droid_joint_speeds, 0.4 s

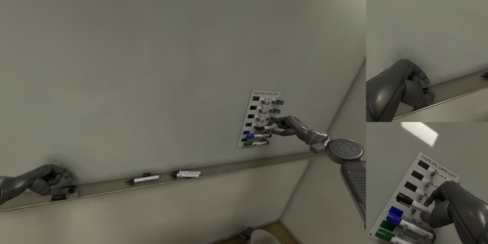R joints 44 64 18 79 97 -41 -32, 608 -587 1041, 85 15 -50, 50 -1 86, 2, tips 15 34 124, 16 59 125, 6 44 63, -10 42 56, -22 42 51. L joints 55 46 -19 104 60 -61 35, 636 237 855, 26 -51 -82, -96 -2 -30, 12, tips 15 -28 124, 15 -66 125, 6 -44 74, -10 -41 66, -22 -39 59. Torso joints 124. Base. Head -17 6. Camera 224 -29 1233, 89 -29 -35, -28 -96 8

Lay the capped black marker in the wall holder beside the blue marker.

[0.40, -0.11, -0.33, -0.27, -0.02, 0.00, -0.17, 1.00, 0.000, 0.000, 0.000, 0.000, 0.000, 0.000, 0.000, 0.000, 0.000, 0.000, 0.000, 0.000, 0.000, 0.000, 0.000, 0.00, 0.00, 0.00, 0.00, 0.00, 0.00, 0.00, 0.86, 0.000, 0.000, 0.000, 0.000, 0.000, 0.000, 0.000, 0.000, 0.000, 0.000, 0.000, 0.000, 0.000, 0.000, 0.000, 0.000, 0.000, 0.000, 0.000, 0.00, 0.00]
